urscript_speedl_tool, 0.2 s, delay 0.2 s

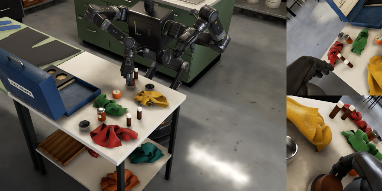R -48 999 1434, 0 100 0, -10 0 -99, 45, tips 15 15 124, 24 75 125, 6 74 125, -9 41 57, -21 40 52. L 227 711 1273, 0 100 0, 88 0 48, 96, tips 15 12 123, 21 -106 124, 4 -106 125, -13 -107 122, -28 -104 102. Base. Camera 1044, 2 61 79, 100 -3 0

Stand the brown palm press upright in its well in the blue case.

speedl(in_tool([-0.077, 0.002, -0.105, 0.00, 0.00, 0.13]), a=5) # right
rq_move(176) # right
set_thumb([0.000, 0.000, 0.000]) # right
set_index([0.000, 0.000, 0.000]) # right
set_middle([0.000, 0.000, 0.000]) # right
set_ring([0.000, 0.000, 0.000]) # right
set_little([0.000, 0.000, 0.000]) # right
speedl(in_tool([0.000, 0.000, 0.000, 0.00, 0.00, 0.00]), a=5) # left
rq_move(0) # left
set_thumb([0.000, 0.000, 0.000]) # left
set_index([0.000, 0.000, 0.000]) # left
set_middle([0.000, 0.000, 0.000]) # left
set_ring([0.000, 0.000, 0.000]) # left
set_little([0.000, 0.000, 0.000]) # left
set_base([0.000, 0.000, 0.00])
